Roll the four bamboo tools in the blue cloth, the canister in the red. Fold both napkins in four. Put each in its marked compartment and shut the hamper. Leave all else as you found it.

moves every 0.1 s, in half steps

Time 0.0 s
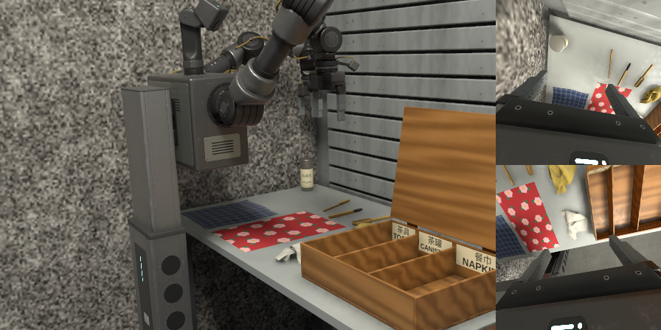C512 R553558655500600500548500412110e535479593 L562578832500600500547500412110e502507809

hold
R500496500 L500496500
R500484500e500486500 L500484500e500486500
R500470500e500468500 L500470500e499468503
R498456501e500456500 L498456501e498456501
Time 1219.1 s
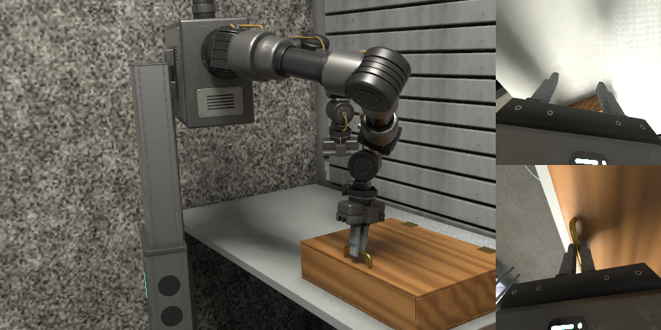C512 R556630574489599494587513548010e560523531 L568612692502599510599500484072e554513735

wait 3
R500500500500500500497
R500500500500500500497
R499500498500500500497
R499502498500500500497
hold
R499504498
R499506498
R500500500
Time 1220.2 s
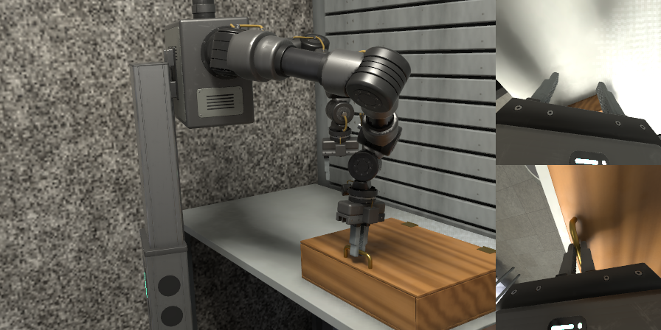C512 R556630574489599494587513548010e560523531 L568612692502599510599500484072e554513735

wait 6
R500500500500500500497
R500500500500500500497
R500500500500500500497
R500500500500500500497
R500500500500500500540
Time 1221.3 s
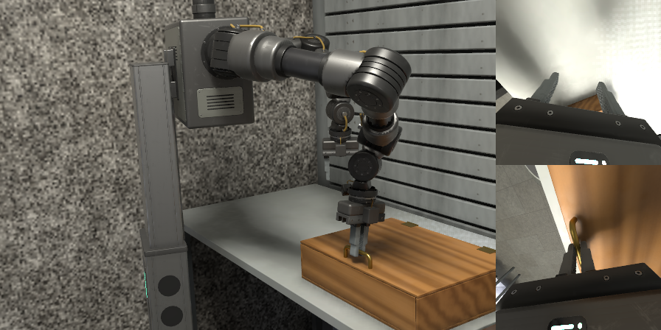C512 R556630574488599494587513548010e560523531 L568612691502599510599500484072e554513735

R500500500500500500540
R500500500500500500540
R500500500500500500540
R500500500500500500528
hold
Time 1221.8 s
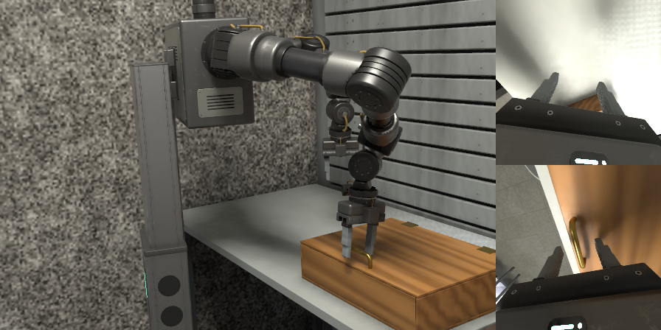C512 R557630574488599494587513548060e560523531 L568612691502599510599500484072e554513735

hold
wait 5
R498496501
R500486500
R503474501
R503460501499500498500
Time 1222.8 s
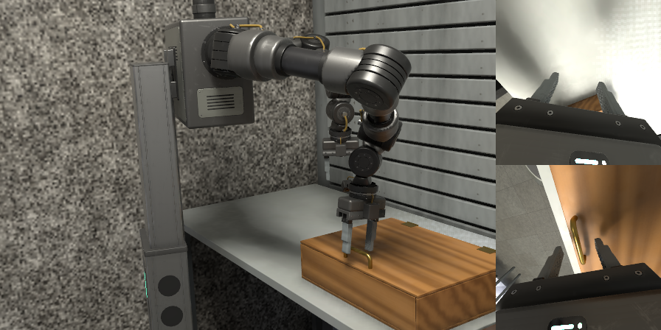C512 R557627574489599494587513548060e560522530 L568612691502599510599500484072e554513735

R501454497501500497500
R491462484504502494500
R479478472507500490500
R470490463507500486500
R468496457507500486500
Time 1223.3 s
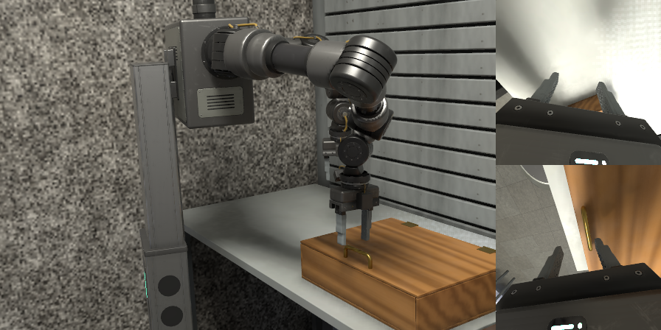C512 R553620568497600498588504548060e550517520 L568612691502599510599500484072e554513735

R468498457507500486500
R469500459508500488500
R468500462508502488500
R468500462507502486500
R468498462509500485500
